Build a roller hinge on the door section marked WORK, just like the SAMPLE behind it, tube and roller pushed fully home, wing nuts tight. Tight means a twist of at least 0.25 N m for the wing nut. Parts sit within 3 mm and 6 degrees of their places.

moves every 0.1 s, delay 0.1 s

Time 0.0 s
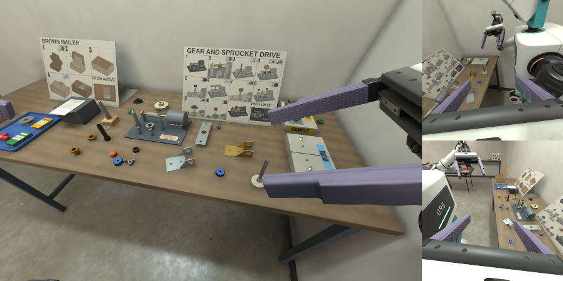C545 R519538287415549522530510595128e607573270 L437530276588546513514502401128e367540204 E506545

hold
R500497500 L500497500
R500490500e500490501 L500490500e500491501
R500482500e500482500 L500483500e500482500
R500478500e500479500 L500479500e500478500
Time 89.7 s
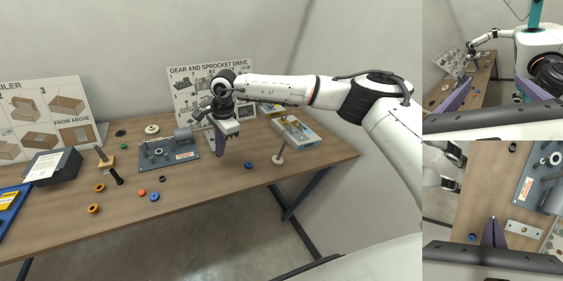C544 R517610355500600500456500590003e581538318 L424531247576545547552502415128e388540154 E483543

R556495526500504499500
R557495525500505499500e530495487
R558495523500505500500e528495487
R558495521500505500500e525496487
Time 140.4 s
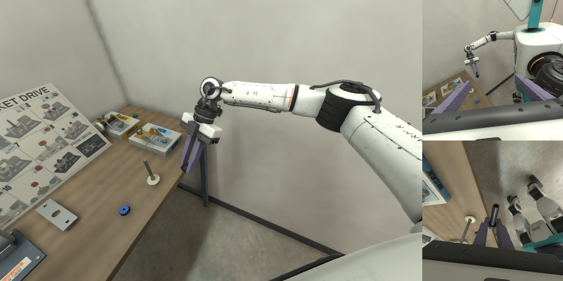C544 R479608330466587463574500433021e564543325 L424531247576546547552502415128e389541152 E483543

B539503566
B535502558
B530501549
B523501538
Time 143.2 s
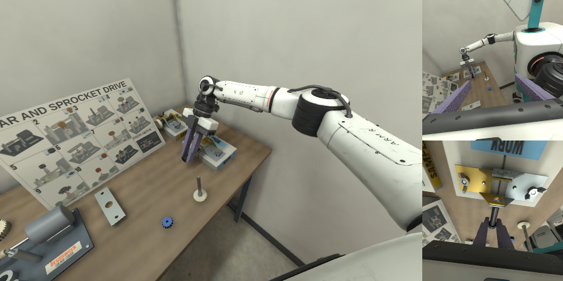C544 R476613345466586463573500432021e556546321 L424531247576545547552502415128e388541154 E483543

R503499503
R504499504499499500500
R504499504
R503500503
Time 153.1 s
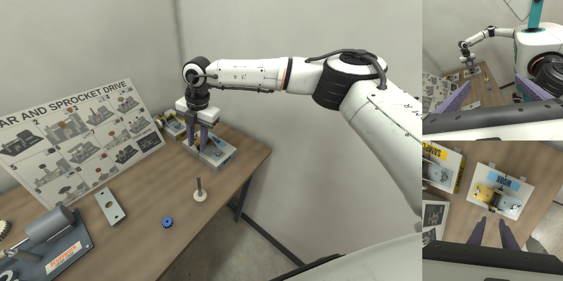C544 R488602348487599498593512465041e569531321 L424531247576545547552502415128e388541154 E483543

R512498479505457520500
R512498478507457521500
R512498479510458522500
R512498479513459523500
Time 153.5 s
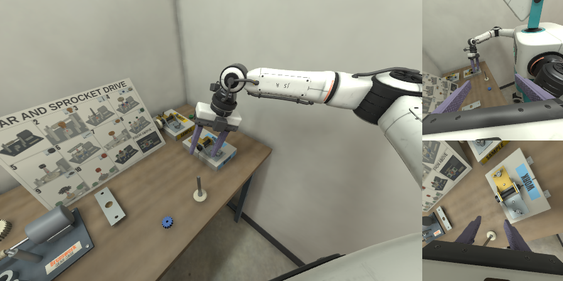C544 R493601339460591490586541531066e591540314 L424531247576545547552502415128e388541154 E483543

R512499479516461524500
R512500480518464524500
R512503480520466524500
R512508481522469524500
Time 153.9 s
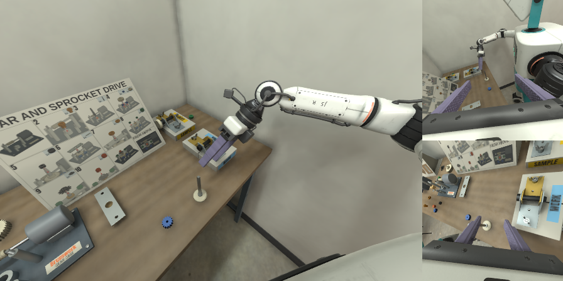C544 R499601330437576482536548580066e608549303 L424531247576545547552502415128e388541154 E483543

R511513482522473523500
R511517483522476522500e518513478
R511521484522478522500e513514481
R509521487519483519500e508515485
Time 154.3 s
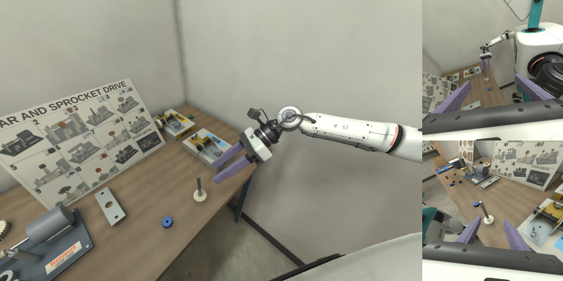C544 R504607322422558477486521597066e617556293 L424531247576545547552502415128e388541154 E483543

R506515491513489513500e504511491
R503508496507494506500
R501503498503497502500
hold
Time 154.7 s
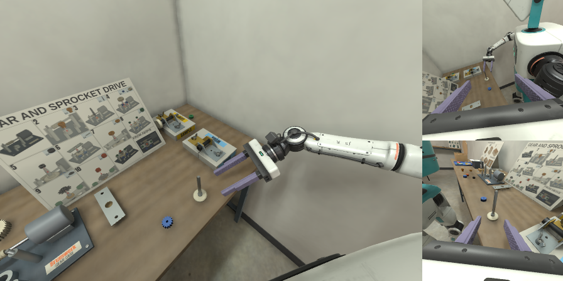C544 R506612319417548474470501595066e618559290 L424531247576546547552502415128e388541154 E483543

hold
hold
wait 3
R496502499
R492505498
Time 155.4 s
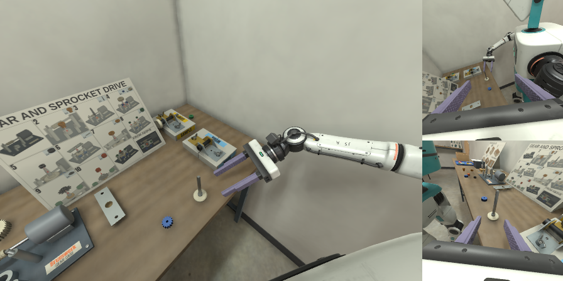C544 R505613319417548473470500595066e617559291 L424531247576546547552502415128e388541154 E483543

R486509496
R480512495
R478514495
R478514494
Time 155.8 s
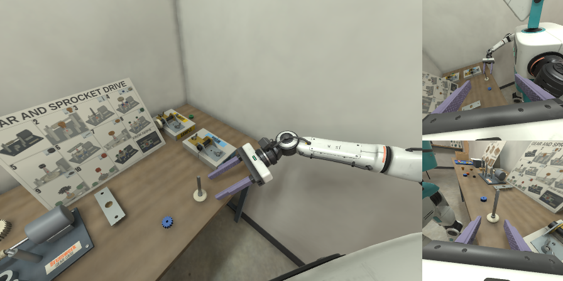C544 R499617317417548473470500595066e613563294 L424531247576546547552502415128e388541154 E483543

R480512494
R484509495
R490505496
R495503498
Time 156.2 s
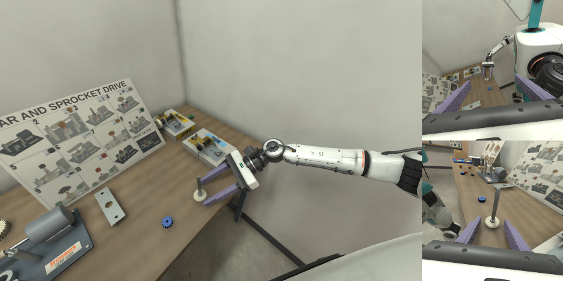C544 R491622314417548473470500595066e609567296 L424531247576546547552502415128e388541154 E483543

hold
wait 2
R500500500500500500460
R500500500500500500460
R500500500500500500460
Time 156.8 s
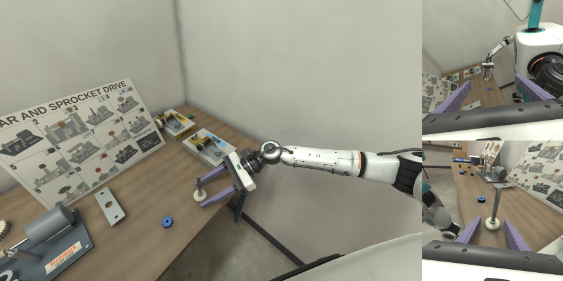C544 R490622314417548473470500595066e608567296 L424531247576545547552502415128e388541154 E483543

R500500500500500500460
R500500500500500500460
R500500500500500500490
R500500500500500500490
R500500500500500500490
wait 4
R500497500
R500493500499501499500
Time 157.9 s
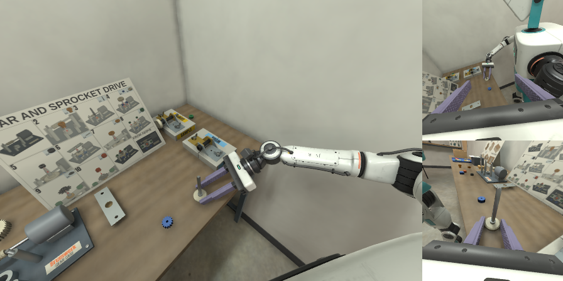C544 R490622314417548473470500595045e608567296 L424531247576545547552502415128e388541154 E483543

R498487502496503497500
R496482504491505494500
R493482507482510489500
R491485508475515484500
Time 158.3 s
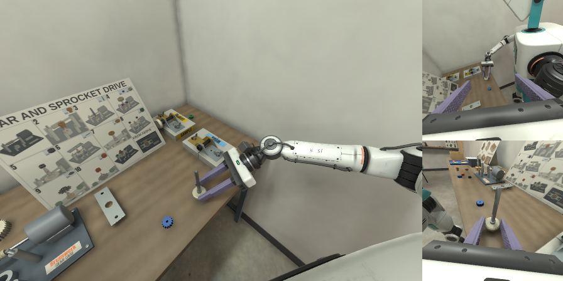C544 R488615316419553473480518596045e607562300 L424531247576546547552502415128e388541154 E483543

R488489511471520481500e482478522
R487493512468523478500e476478524
R487495513468525477500
R488495512469527476500
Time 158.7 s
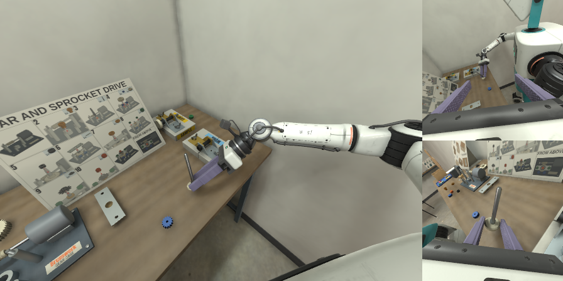C544 R483612320428563471517557581045e597554310 L424531247576546547552502415128e388541154 E483543

R488495512470528476500
R487495512472529476500
R487495513473531475500
R487495513475532475500
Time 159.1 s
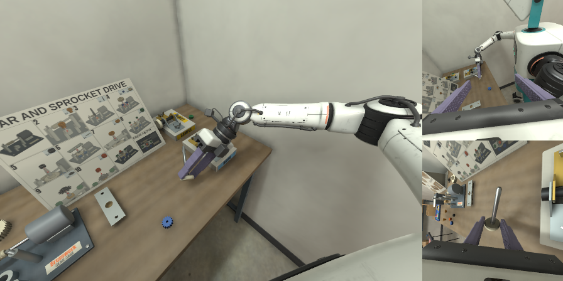C544 R477610326443575468572565524045e583544317 L424531247576546547552502415128e388541154 E483543

R487495512477532475500
R488496512478533475500e460477508 Le500501500
R488497512480534475500
R488499512482533476500
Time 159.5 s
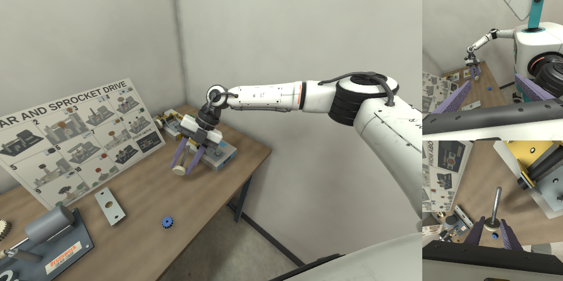C544 R472608331455583466589536471045e565535321 L424531247576546547552502415128e388541154 E483543

R490504510486528479500
R493508507490521484500
R496509504494513491500
R498508502498506496500
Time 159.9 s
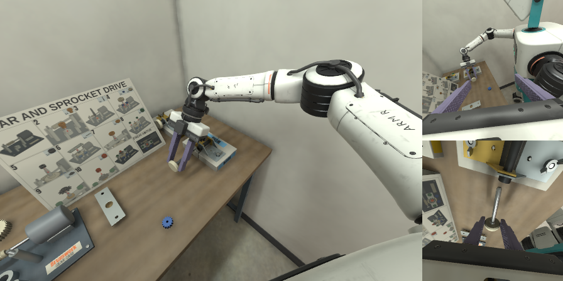C544 R468610335467587464576502435045e552534321 L424531247576546547552502415128e388541154 E483543

R500505500
R500502500
hold
hold
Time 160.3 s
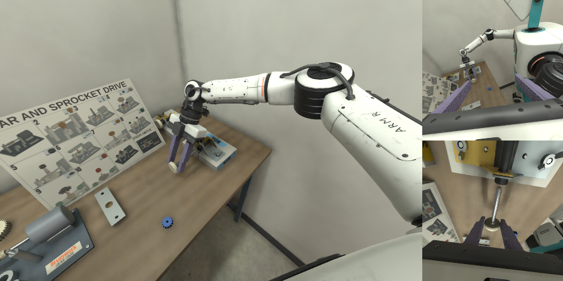C544 R468612335467588464574500433045e552534321 L424531247576546547552502415128e388541154 E483543

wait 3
R501499501499501500500
hold
R502500502500500500500
R503500503
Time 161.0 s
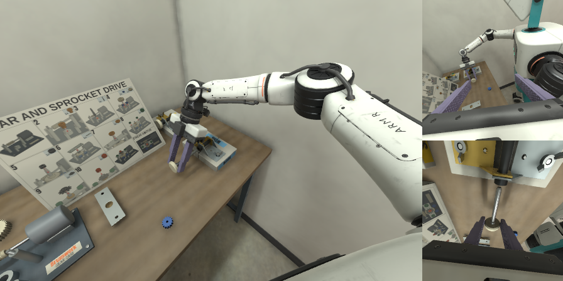C544 R468612335467587464574500432045e552535321 L424531247576546547552502415128e388541154 E483543

R504500504
R503500503
R503500503
R503499503
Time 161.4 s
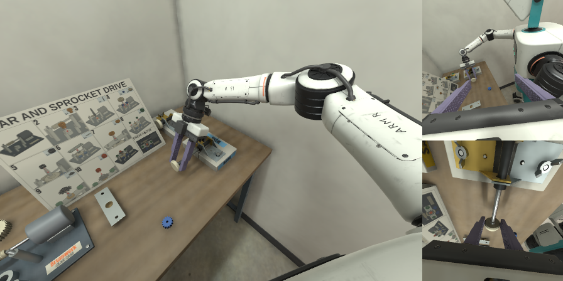C544 R469612337467587464574500432045e552535321 L424531247576546547552502415128e388541154 E483543

R503499504
R504500504
R503500503
R502500502
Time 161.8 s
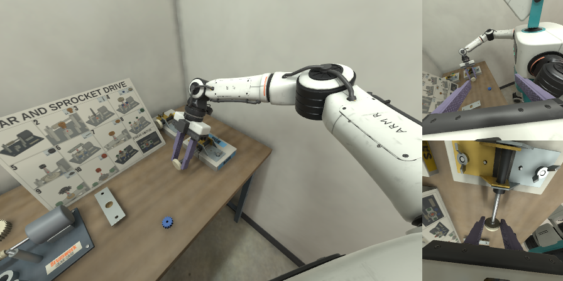C544 R471612338467587464574500432045e553535321 L424531247576546547552502415128e388541154 E483543

R501500501
hold
hold
R503500503
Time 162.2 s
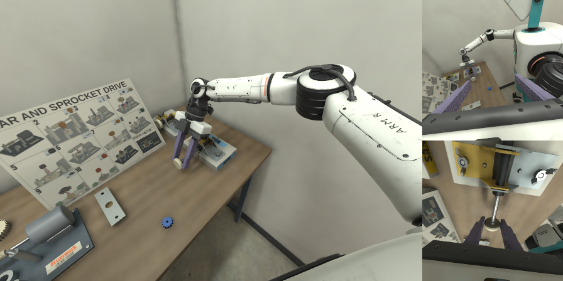C544 R471612339467587464574500432045e553535321 L424531247576545547552502415128e388541154 E483543

R506500506
R509500510
R511500513
R513500513
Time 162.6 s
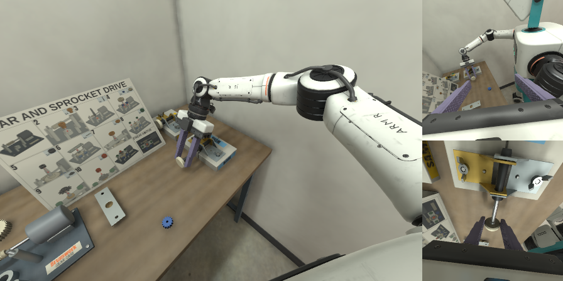C544 R474612342467587464574500432045e554536321 L424531247576545547552502415128e388541154 E483543

R513500513
R513500514
R512500513
R512500513
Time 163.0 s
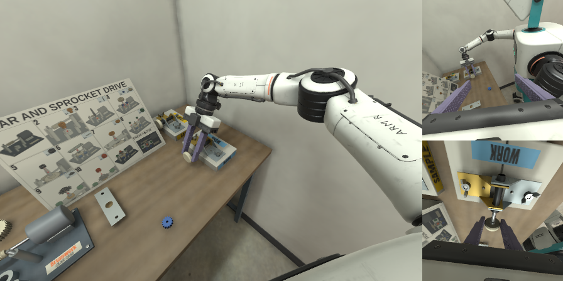C544 R480612348467587464574500432045e555537321 L424531247576545547552502415128e388541154 E483543

R511500512
R509500510
R507501507
R505500506
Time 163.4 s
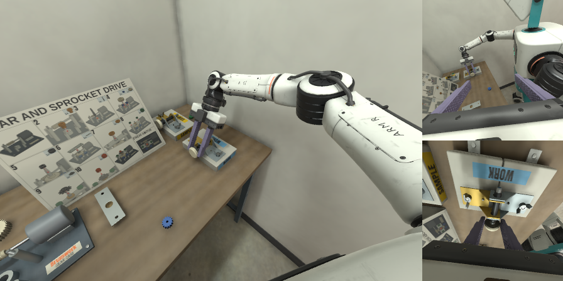C544 R485612353467587464574500432045e554538321 L424531247576545547552502415128e388541154 E483543

R505500505
R503501503
R502501502
hold
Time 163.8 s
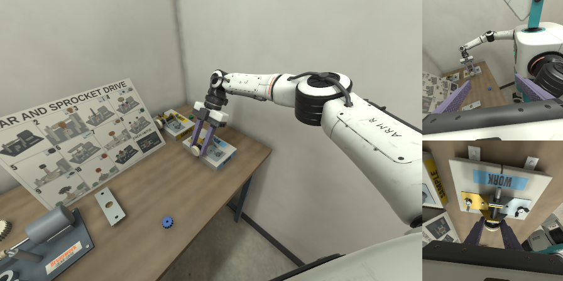C544 R486612355467587464574500433045e554539321 L424531247576545547552502415128e388541154 E483543

hold
hold
R500500500500500500500
hold
hold
hold
R500500500500500500517
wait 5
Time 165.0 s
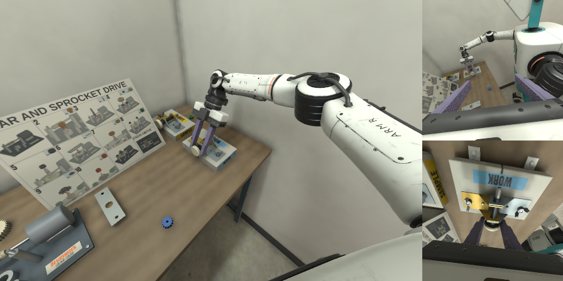C544 R486612355467587464574500433045e554539321 L424531247576545547552502415128e388541154 E483543

hold
hold
hold
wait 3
R501497501
